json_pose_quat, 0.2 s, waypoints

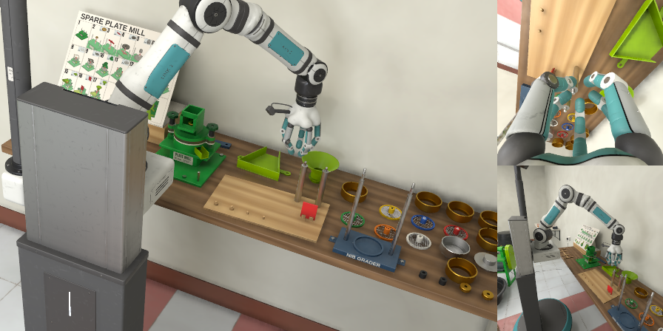R 491 -358 189, -1 -2 -100, 87 -50 0, 30, tips 0 -23 147, 22 -7 147, 14 19 147, -14 18 147, -22 -7 146. Base. Camera -1106 -655 1119, 82 22 -53, 34 -93 13
{"arm": {"position": [0.491, -0.358, 0.189], "rotation": [0.007, 0.866, 0.499, -0.009], "gripper": 0.030, "thumb": [0.000, -0.023, 0.147], "index": [0.022, -0.007, 0.147], "middle": [0.014, 0.019, 0.147], "ring": [-0.014, 0.018, 0.147], "little": [-0.022, -0.007, 0.146]}, "base": [0.000, 0.000, 0.000]}

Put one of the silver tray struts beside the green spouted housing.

{"arm": {"position": [0.486, -0.394, 0.174], "rotation": [-0.001, 0.866, 0.500, -0.002], "little": [-0.022, -0.007, 0.147]}}
